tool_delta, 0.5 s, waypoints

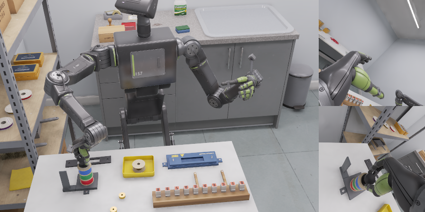R -342 1037 1093, -1 100 0, -69 0 72, 26, tips 15 26 124, 24 68 125, 6 67 125, -9 41 57, -21 41 52. L 276 796 1252, -90 -10 -42, -43 29 85, 96, tips 15 12 123, 21 -106 124, 4 -106 125, -13 -107 122, -28 -104 102. Base. Camera 2023, -2 58 82, 100 3 0

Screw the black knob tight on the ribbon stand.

R501502500500500628485t505538483i497479493m500481492r499503498l500501499 L500500501500500500500 B500500500
